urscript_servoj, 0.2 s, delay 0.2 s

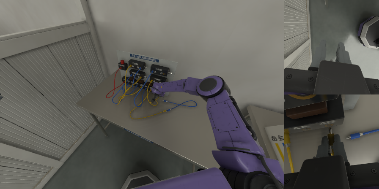R joints 105 22 37 71 68 55 -100, 682 -284 70, 43 -32 -85, -60 -80 0, 13. L joints 135 62 53 51 -22 -120 -17, 535 566 382, 19 -19 -96, -71 -71 0, 25. Torso joints 824. Base. Head -11 46. Camera 129 -15 691, 68 -13 -72, -19 -98 0
servoj([1.8243, 0.3828, 0.6421, 1.2415, 1.1885, 0.9659, -1.7455]) # right
rq_move(220) # right
servoj([2.3583, 1.0812, 0.9227, 0.8901, -0.3870, -2.0977, -0.3002]) # left
rq_move(188) # left
set_torso([0.824])
set_base([0.000, 0.000, 0.0000])
set_head([-0.1938, 0.8012])

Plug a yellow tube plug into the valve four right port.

servoj([1.7934, 0.3731, 0.6505, 1.1687, 1.2083, 0.9553, -1.7857]) # right
rq_move(255) # right
servoj([2.3585, 1.0806, 0.9226, 0.8910, -0.3871, -2.0974, -0.2991]) # left
set_base([0.000, 0.000, 0.0001])
set_head([-0.1928, 0.8012])
